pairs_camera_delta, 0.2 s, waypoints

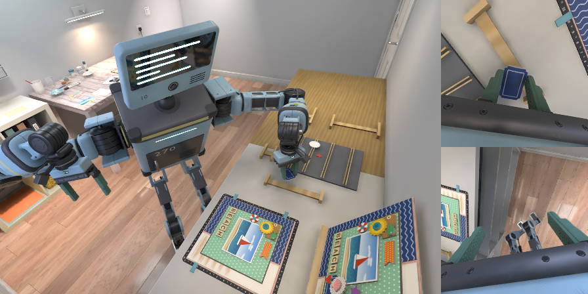R -413 148 772, 28 82 50, -96 20 21, 110. L 281 111 992, 17 81 57, -95 29 -12, 39. Base. Camera 819, -7 -77 -63

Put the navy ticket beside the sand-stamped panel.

R: position x=+0 y=+0 z=+0 rotation rx=+0.0 ry=+0.0 rz=+0.0 | L: position x=-48 y=+30 z=-30 rotation rx=+1.7 ry=+4.6 rz=+4.5 grip=-1 | base forward=+0 left=+0 turn_left=+0.0
